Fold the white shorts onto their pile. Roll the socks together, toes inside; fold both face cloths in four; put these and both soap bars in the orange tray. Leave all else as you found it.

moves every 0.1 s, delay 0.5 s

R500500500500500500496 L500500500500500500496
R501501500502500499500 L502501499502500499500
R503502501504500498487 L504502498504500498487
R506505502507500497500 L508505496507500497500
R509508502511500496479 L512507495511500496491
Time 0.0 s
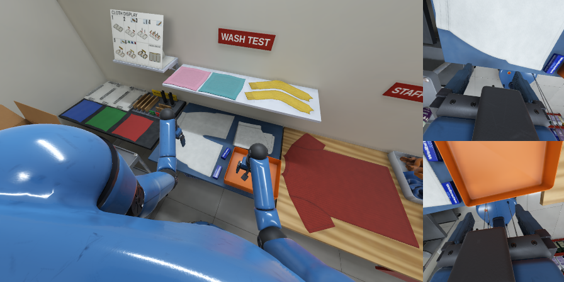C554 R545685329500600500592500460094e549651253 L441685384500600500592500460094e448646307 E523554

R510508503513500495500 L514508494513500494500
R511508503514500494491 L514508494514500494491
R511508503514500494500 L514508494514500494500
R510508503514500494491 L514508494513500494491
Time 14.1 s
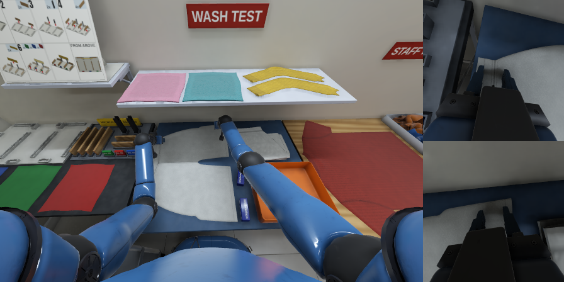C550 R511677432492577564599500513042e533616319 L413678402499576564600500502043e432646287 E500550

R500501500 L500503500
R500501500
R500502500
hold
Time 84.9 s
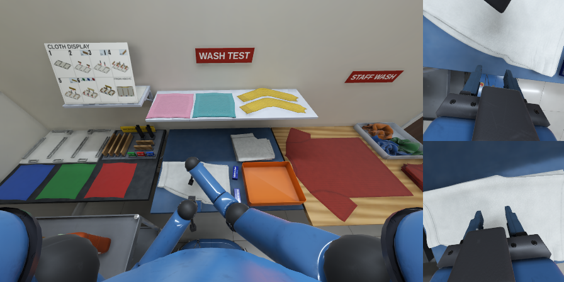C550 R473710366501592538600500498051e521645281 L472710313501593537600500498051e428654223 E500550

hold
hold
hold
hold
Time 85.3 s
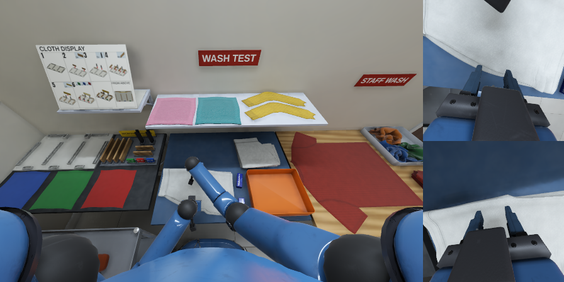C550 R473711365501593538600499498051e522644280 L472710311501593537600499498051e428653222 E500550

hold
hold
R499505502 L500505503 B500500500
R500510501 L500510503
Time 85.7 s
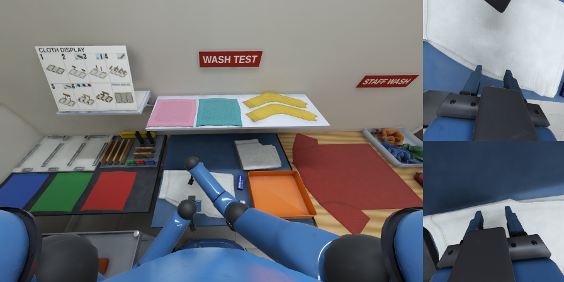C550 R473710365501593538600500498051e521644281 L472710312501593537600500498051e428654223 E500550

R500515502 L501515504
R499520503 L501520506
R498522504 L500523507
R498522505 L500522508
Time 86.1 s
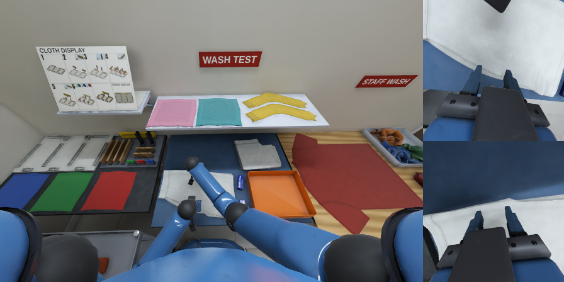C550 R473711365501593538600500498051e521644281 L472710312501593537600500498051e428654223 E500550

R498517504 L501517507
R500512501 L500512504
R500505500499499501500 L500505501
hold
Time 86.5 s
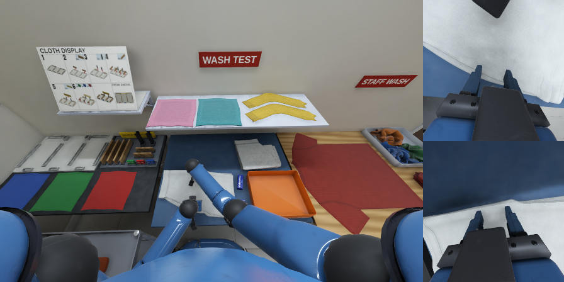C550 R473718367501593538600500498051e519643284 L472718315501593537600500498051e429654226 E500550

R500499500500500500500
hold
hold
L500501500
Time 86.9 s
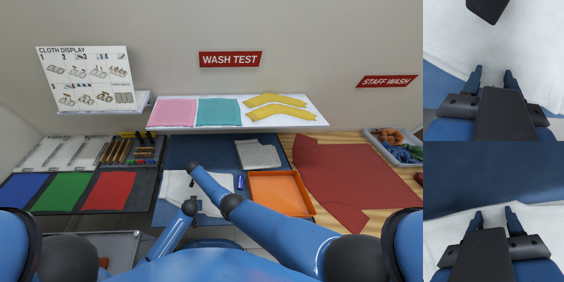C550 R473726368501593538600500498051e516639287 L473725317501593537600500498051e432655228 E500550

R500501499 L500502500
R500502499 L500502500
L500502500
R500501500 L500502500
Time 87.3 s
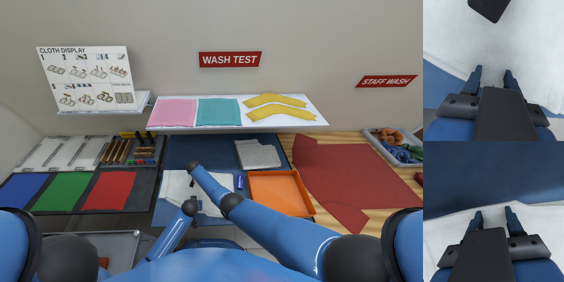C550 R472725368501593537600500498051e516639288 L473725317501593537600500498051e432655228 E500550

R500502500
R500502500
R500502500 L500502500
hold
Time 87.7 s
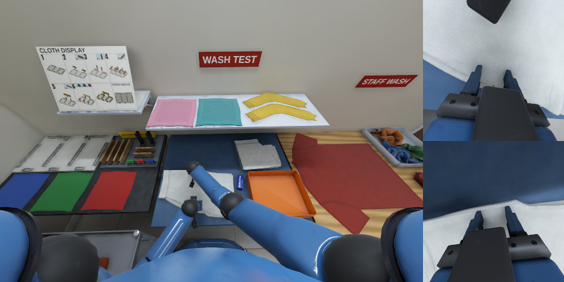C550 R472726368501593537600500498051e516638288 L472726317501593537600500498051e432655228 E500550

hold
R500503500 L500502500
hold
R500502499500500500490 L500503500500500500490
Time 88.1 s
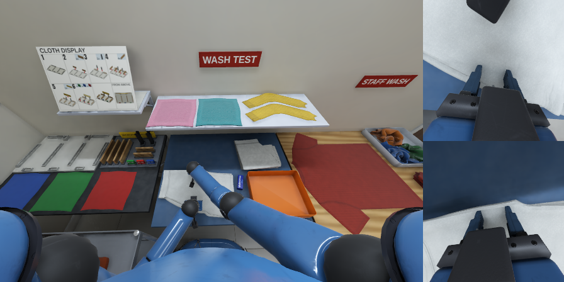C550 R472726368501593537600500498051e516638289 L473726317501593537600500498051e432655228 E500550

R501503499500500500490 L500503500500500500490
R501503500500500500490 L500502500500500500490
L500502500500500500490
hold
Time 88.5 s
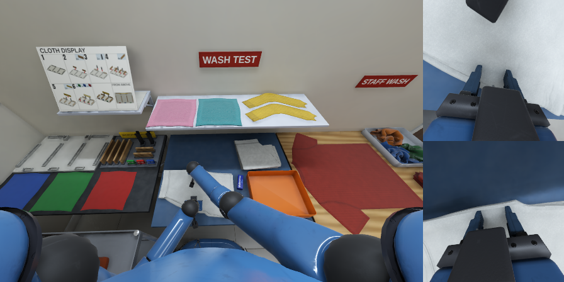C550 R472726369501593537600500498051e515638290 L473726317501593537600500498051e432655229 E500550

R500503499499500500497 L499503500499500500500
hold
L499502499500500500503
hold
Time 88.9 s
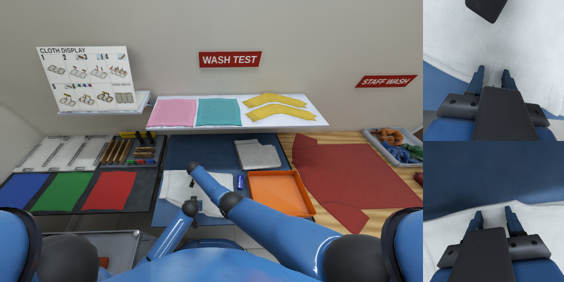C550 R472726369501593538600500498047e515638289 L473726318501593538600500498041e432655229 E500550

hold
R501503500500500500490 L500503500499500500490
R501503500500500500490
R502504499500500500496
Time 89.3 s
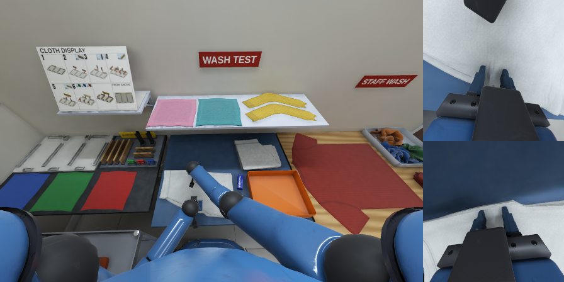C550 R472726369501593537600500498038e515638290 L473726318501593537600500498036e432655229 E500550

hold
R501503499 L499502500500500500497
hold
R501504499499500500490 L499503500499500500490
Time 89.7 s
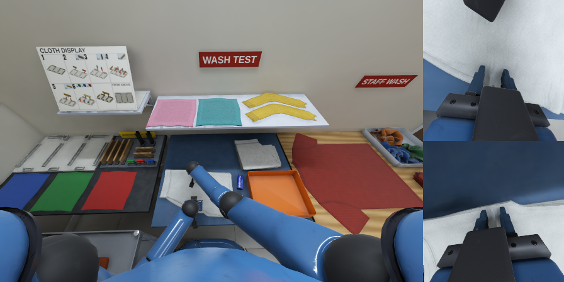C550 R472726369501593538600500498029e515638290 L473726318501593538600500498039e432655229 E500550

R501504499499500500490
R502504500500500499496 L499502499500500501497
hold
R502503499 L500503500
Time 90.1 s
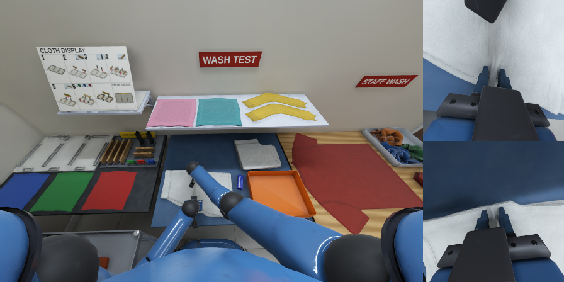C550 R472726369500593538600500498025e516638289 L473726318501593538600500498024e432655229 E500550

hold
hold
L499504500
R501504499
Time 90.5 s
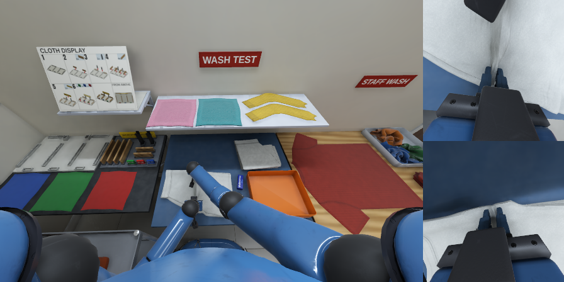C550 R472726369501593538600500499016e515638290 L473726318501593538600500498014e432655229 E500550

hold
R501504500499500500493 L499503500499500500493
R502504500499500500493 L499504500499500500493
R502504499499500500493 L499504500499500500493
hold
L499504500500500500494
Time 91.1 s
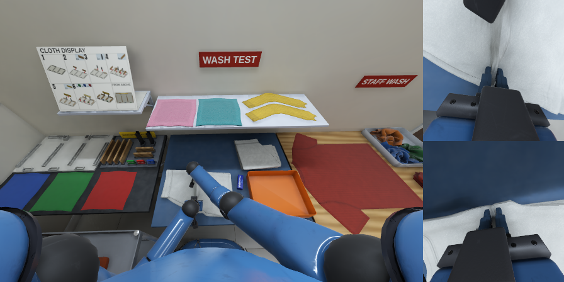C550 R472726369501592538600500499013e515638290 L473726318500593538600500498014e432655229 E500550

R501504500 L499504500500500500494
L499504500499500500494
hold
hold
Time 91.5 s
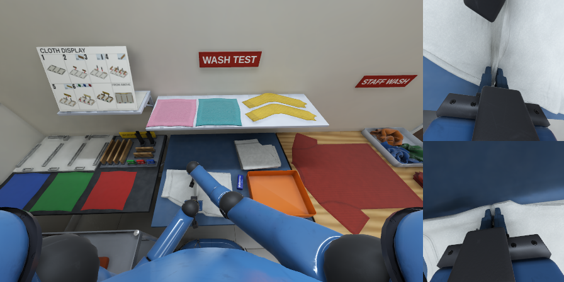C550 R472726369500593537600500499009e516638290 L473726318501593537600500498011e432655229 E500550

hold
hold
hold
hold
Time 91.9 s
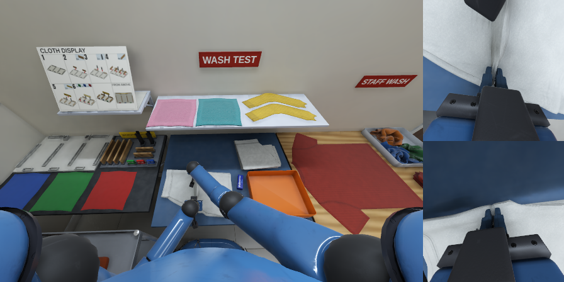C550 R472726369500593537600500499009e515638290 L473726318501593538600500498011e432655229 E500550

R501499500 L499498500
R501493500 L499492500
R501484501 L500484501500499500495
R501476501 L500477500500499500495
R501474500 L500474500500500500495
R500474500501501500500 L500474500
R500474500 L500474501
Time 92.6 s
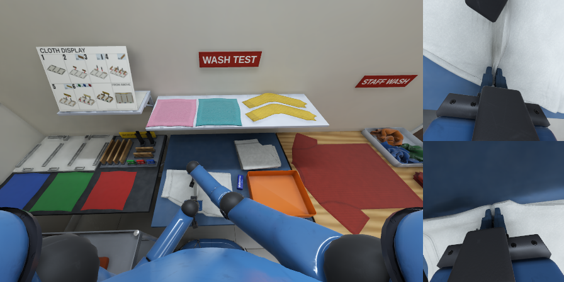C550 R472725368500593537600500499008e516638289 L473725317501593537600500498010e432655228 E500550

R499475501 L500476501
R499481502500500499500 L501481501
R500487501 L501487501
R500493500 L500493501
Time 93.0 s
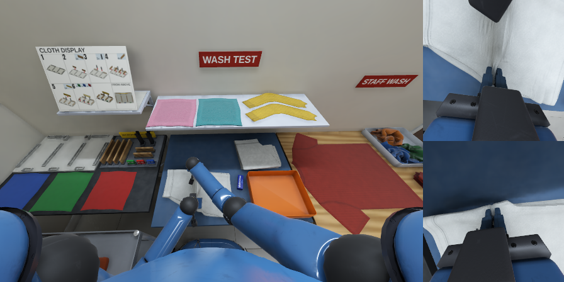C550 R472715369500593537600500498008e519641285 L472715318501593537600500498010e431655227 E500550

hold
hold
hold
hold
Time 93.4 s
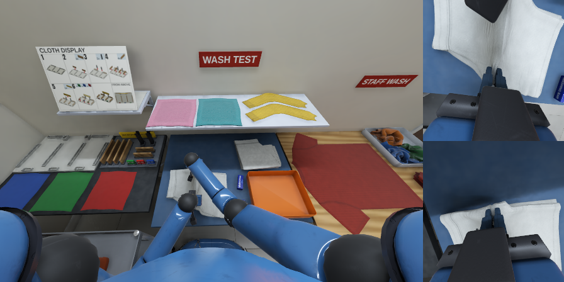C550 R472706369501593537600500498008e520643284 L473706318501593537600500498010e431655227 E500550

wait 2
R500492500 L500492499501499500500
R500484500 L500484499
R501477500501500500500 L500476499501500501500
R502472500502500500500 L500471500502500501500
R502467500502500501500 L499467500502500500500
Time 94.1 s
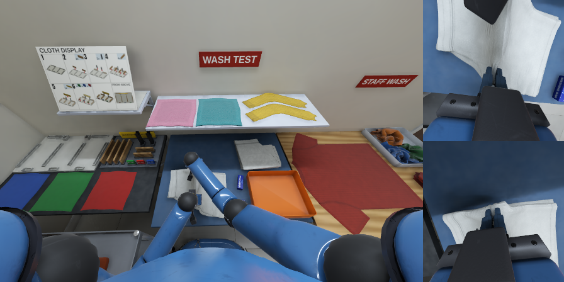C550 R472705369501593538600499498008e520643283 L473705318501593537600500498010e432655227 E500550

R501464501502500501500 L499464500502500500500
R502462502503501500500 L499462501503501501500
R504460502504502501500 L499461501504502502500
R506461503505503502500 L499461502505503502500
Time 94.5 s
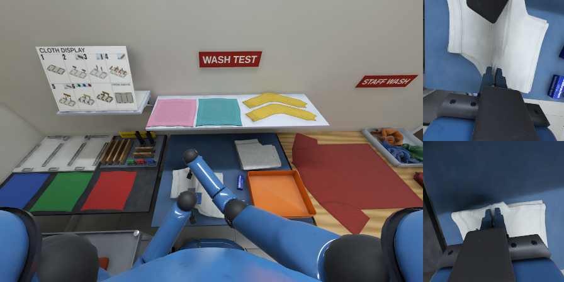C550 R473697369501592538600500498008e520643283 L473697318500592539600500499010e431655227 E500550

R508464504505504502500 L499463503505504502500
R509473503505507504500 L499473504505506504500
R510483501506509506500 L498483504505508507500
R513489500506510507500 L497488505505510508500
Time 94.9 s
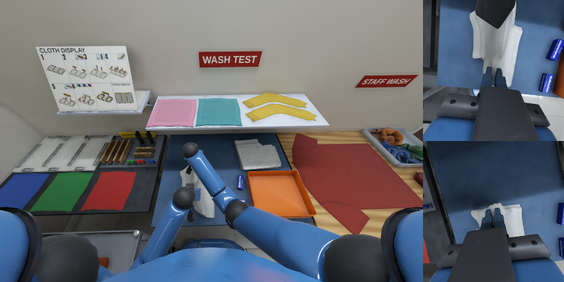C550 R473681369500591542600501497008e521644282 L472680318500590543600501497010e432655229 E500550

R515491499505510508500 L495490505505511508500
R517491499505511508500 L494491505505510509500
R518492498505511509500 L494492505505510509500
R519494497505511509500 L495494506505511509500
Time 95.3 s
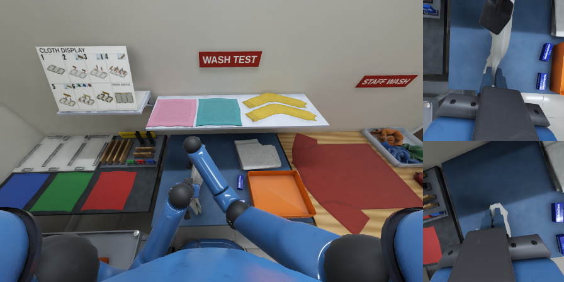C550 R477667370499587549599507489008e521644282 L471667320499587549599507490010e434656233 E500550

R521495497505511508500 L494494507506511509500
R521495497505511508500 L494494507506511509500
R520495496505511509500 L495495507505511509500
R519495496505511509500 L497495507505510509500
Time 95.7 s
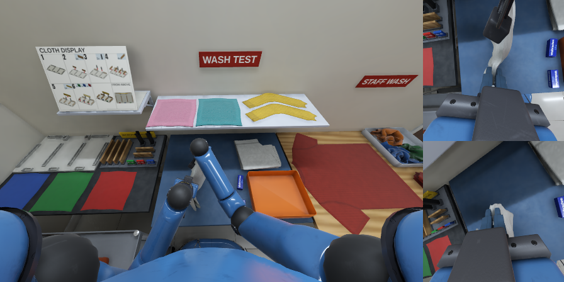C550 R483663370498583555595519476008e526647278 L470663322497583555595519477010e434656233 E500550

R518495496505511509500 L498494508505510509500
R517495496505510509500 L499494508504510510500
R516495496504509510500 L499495508504509510500
R515495496504509511500 L500495509504508511500
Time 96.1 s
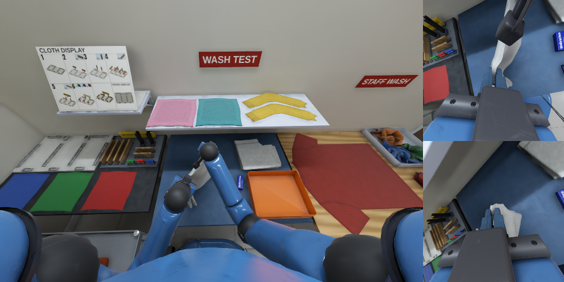C550 R493660368496578563585535461007e532651272 L467660325496577563585536461010e433656230 E500550

R515495495504509512500 L500495510504508512500
R515495494504508512500 L500495510503508512500
R514495493503508511500 L500494511503508512500
R514495493503509511500 L502495512504508512500
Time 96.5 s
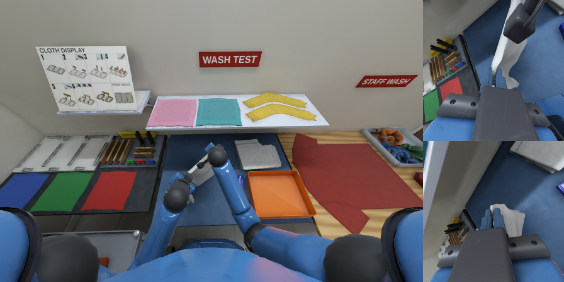C550 R501658367496572569572550452007e537654266 L466658329495572569572550452010e432655230 E500550

R513496493504509512500 L502495513504508511500
R513496493504508512500 L502495513504509511500
R513495492504508511500 L502496514504508512500
R513496491504509511500 L503496515504508512500
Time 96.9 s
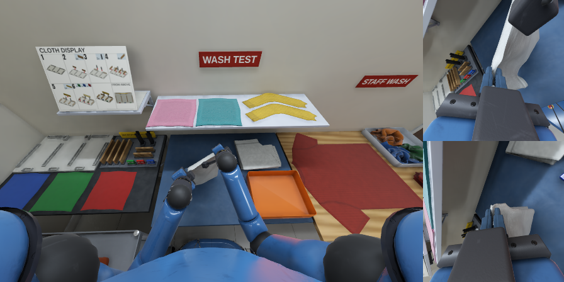C550 R507656364492567574555565447007e542656259 L466656334492567573555564447009e433656231 E500550

R513496491504508512500 L504495515504508511500
R512496491504508511500 L504496514503508511490
R511497492503507510500 L504497513503507510500
R508498494502506508500 L503497511503505508500
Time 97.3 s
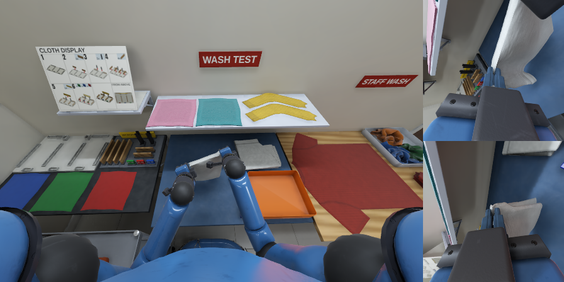C550 R513655361491562578535576445007e546657252 L467654340491561578535576445005e435656234 E500550

R506498495502504506500 L503498507502504506500
R503498497 L501499504
hold
R500499500500501500500
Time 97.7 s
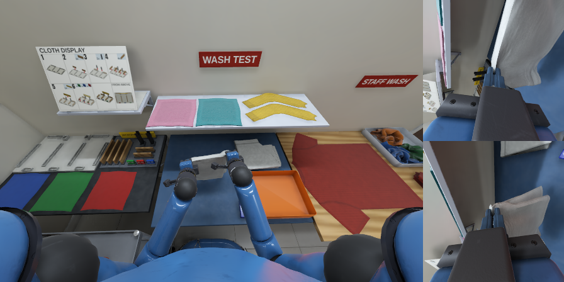C550 R518653357491555583514583446007e550657243 L469653347490556583514583446004e437657237 E500550

hold
L500500499
hold
hold
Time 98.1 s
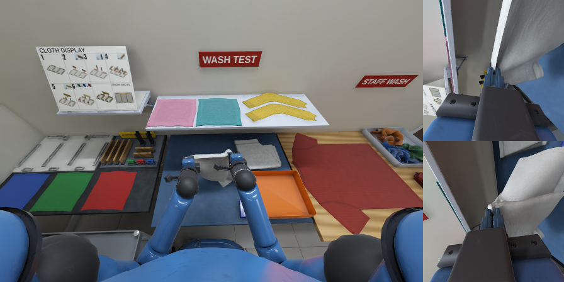C550 R521652355491553584506585447007e551657239 L470652350491553584506585448004e438657239 E500550

hold
hold
hold
hold
